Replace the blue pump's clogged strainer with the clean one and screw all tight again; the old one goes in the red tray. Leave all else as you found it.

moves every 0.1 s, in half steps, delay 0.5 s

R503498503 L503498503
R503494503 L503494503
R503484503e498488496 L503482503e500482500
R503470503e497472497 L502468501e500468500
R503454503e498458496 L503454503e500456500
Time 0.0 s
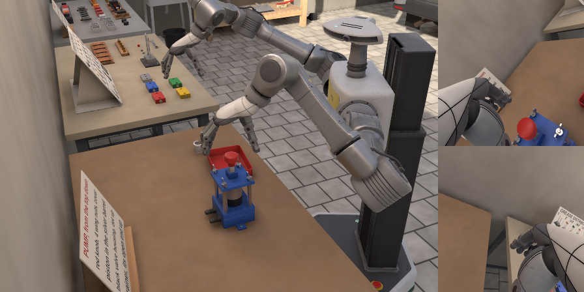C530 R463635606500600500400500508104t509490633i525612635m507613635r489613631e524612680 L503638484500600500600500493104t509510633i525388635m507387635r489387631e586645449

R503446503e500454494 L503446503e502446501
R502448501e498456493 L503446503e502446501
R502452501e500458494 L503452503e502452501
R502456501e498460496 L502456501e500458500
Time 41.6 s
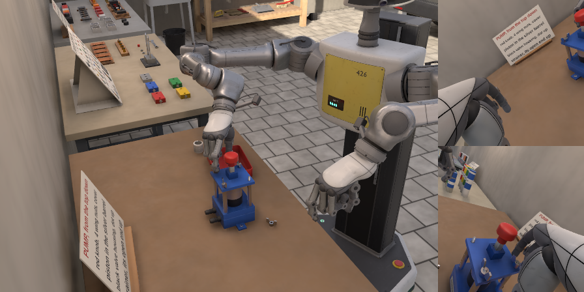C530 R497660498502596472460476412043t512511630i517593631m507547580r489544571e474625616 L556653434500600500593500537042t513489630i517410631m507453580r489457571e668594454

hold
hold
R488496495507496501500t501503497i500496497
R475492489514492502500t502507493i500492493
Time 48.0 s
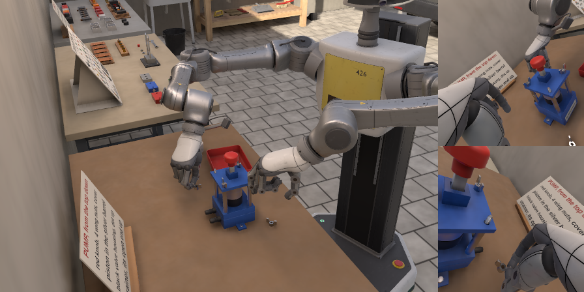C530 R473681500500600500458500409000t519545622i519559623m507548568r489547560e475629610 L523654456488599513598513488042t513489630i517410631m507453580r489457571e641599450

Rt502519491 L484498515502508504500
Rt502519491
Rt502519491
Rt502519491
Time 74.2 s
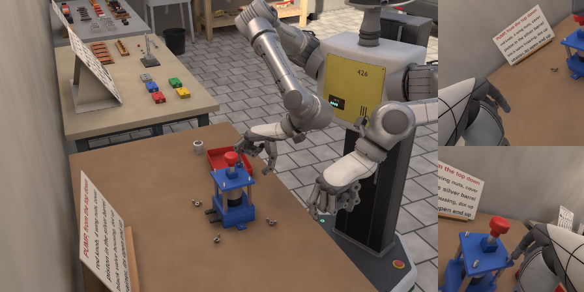C530 R515661496472596498412476541040t512511630i515589631m507547580r489544571e525579557 L556653434500600500593500537042t512489630i516409632m507453580r489457571e668592454

R512498492i501495500
R514498496i500494500
R516498500i500493500
R516498503
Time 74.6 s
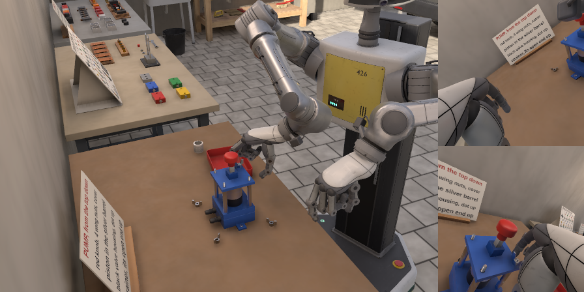C530 R513662493472596498412476541044t512511630i516595632m507547580r489544571e525581555 L556653434500600500593500537042t512489630i516409632m507453580r489457571e668592454

R516498506i499493499
R515498510
R512498513
R510498516
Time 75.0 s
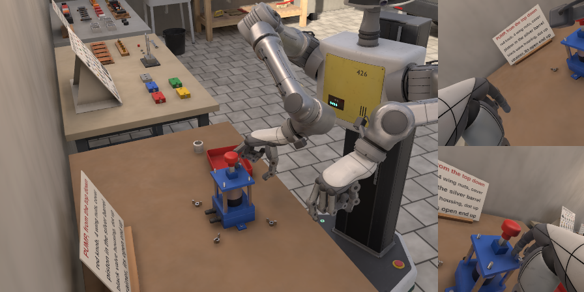C530 R516662490472596497412476541043t512511630i518595632m507547580r489544571e527582554 L556653434500600500593500537042t512489630i516409632m507453580r489457571e668592454

R507498519i499499500
R502498520i498500500
R499498520i498501500
R496498517i498502500
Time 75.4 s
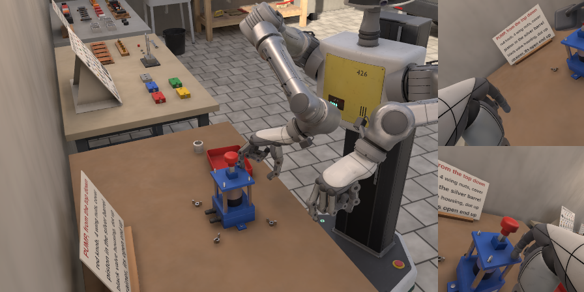C530 R519662491472596497412476540040t512511630i517589631m507547580r489544571e528581553 L556653434500600500593500537042t512489630i516409632m507453580r489457571e668592454

R491498516i498503500
R488498514i499504500
R488498511i499505501
R485498508i500506501
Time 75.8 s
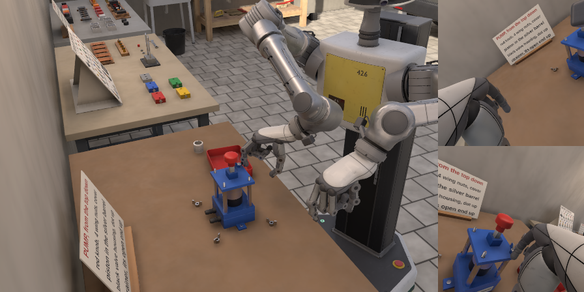C530 R520662494472596497412476540039t512511630i517587631m507547580r489544571e528580555 L556653434500600500593500537042t512489630i516409632m507453580r489457571e668592454

R483500504
R484500500i500506500
R485498496
R487498491
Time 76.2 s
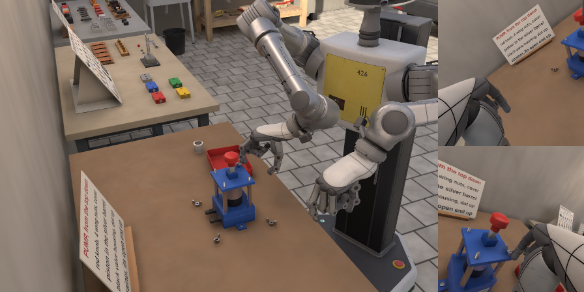C530 R519661496472596497412476540039t512511630i516587631m507547580r489544571e526579556 L556653434500600500593500537042t512489630i516409632m507453580r489457571e668592454

R488498487i502504500
R492500485
R496500486i503500500
R502498486
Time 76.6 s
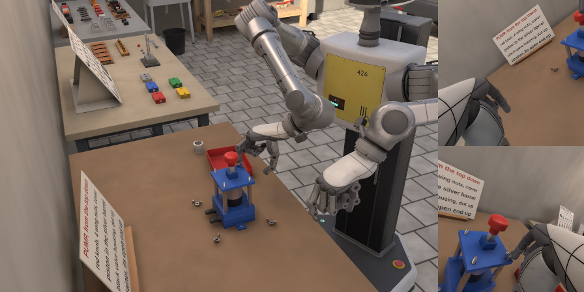C530 R516661497472596498412476540040t512511630i515589632m507547580r489544571e524579557 L556653434500600500593500537042t512489630i516409632m507453580r489457571e668592454

R506498487i502496500
R509498489i501495500
R512498492i501494500
R515496494i501493500
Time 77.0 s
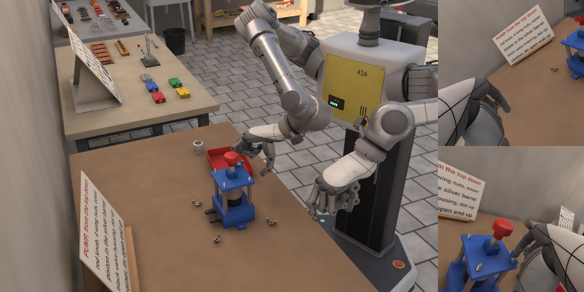C530 R514661494472596498412476541044t512511630i515595631m507547580r489544571e524580556 L556653434500600500593500537042t512489630i516409632m507453580r489457571e668592454

R515496497i501492500
R516498503
R513498506i500494500
Ri499495500
